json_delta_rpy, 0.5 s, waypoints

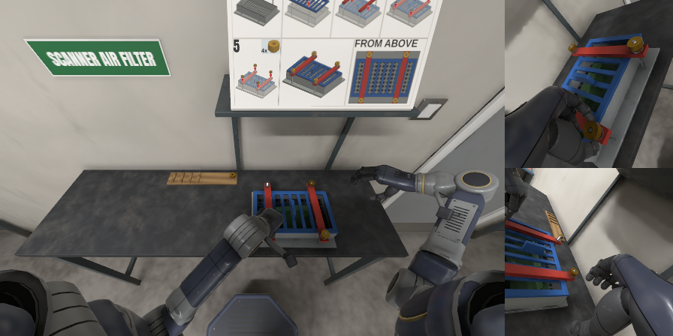R 453 -378 181, 21 31 -93, 53 76 38, 65, tips 15 7 124, 21 86 126, 4 87 125, -12 87 122, -28 89 109. L 335 -62 101, 0 0 -100, -82 58 0, 15, tips 10 -26 124, 20 -68 125, 7 -45 70, -10 -41 62, -21 -41 56. Base. Head 0 49. Camera 111 -2 685, 66 0 -75, 0 -100 0

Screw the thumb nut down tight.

{"right": {"position": {"x": 0.1, "y": 0.0, "z": -0.1}, "thumb": {"thumb_x": 0.0, "thumb_y": -0.4, "thumb_z": -0.1}, "index": {"index_x": 0.0, "index_y": -0.3, "index_z": 0.0}, "middle": {"middle_x": 0.1, "middle_y": -0.1, "middle_z": 0.0}, "ring": {"ring_x": 0.0, "ring_y": -0.2, "ring_z": 0.0}, "little": {"little_x": -0.1, "little_y": 0.4, "little_z": -0.3}}, "left": {"position": {"x": 0.1, "y": -0.1, "z": 0.1}, "grip": 0.00, "thumb": {"thumb_x": 4.6, "thumb_y": -12.3, "thumb_z": -2.4}, "index": {"index_x": -3.8, "index_y": 13.5, "index_z": -2.1}, "middle": {"middle_x": 0.0, "middle_y": 0.0, "middle_z": 0.1}, "ring": {"ring_x": -0.1, "ring_y": 0.0, "ring_z": 0.2}, "little": {"little_x": 0.0, "little_y": 0.0, "little_z": -0.5}}, "base": {"forward": -0.1, "left": -0.1, "turn_left": 0.0}}
